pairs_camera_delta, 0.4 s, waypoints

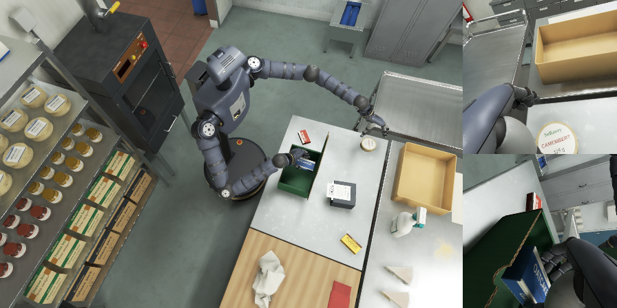R 379 44 1509, 60 51 61, 37 -86 36, 49, tips 14 14 124, 21 79 125, 4 79 125, -12 72 121, -28 75 109. L 773 -102 1510, 8 75 66, -99 -1 12, 96, tips 15 12 123, 21 -105 124, 4 -105 125, -13 -106 122, -28 -104 102. Base. Camera 1483, -11 -44 -89

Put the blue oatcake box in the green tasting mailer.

R: position x=+4 y=+19 z=+38 rotation rx=+0.0 ry=+0.1 rz=-0.1 grip=-15 thumb thumb_x=+2 thumb_y=+16 thumb_z=-2 index index_x=+0 index_y=-9 index_z=-1 middle middle_x=+0 middle_y=-6 middle_z=-1 ring ring_x=+0 ring_y=+1 ring_z=+0 little little_x=+0 little_y=+0 little_z=+0 | L: position x=+0 y=-1 z=+0 rotation rx=-0.1 ry=+0.1 rz=-0.2 grip=-1 thumb thumb_x=+0 thumb_y=+0 thumb_z=+0 index index_x=+0 index_y=+0 index_z=+0 middle middle_x=+0 middle_y=-1 middle_z=+0 ring ring_x=+0 ring_y=+1 ring_z=+0 little little_x=+0 little_y=+0 little_z=+1 | base forward=+0 left=+0 turn_left=+0.0
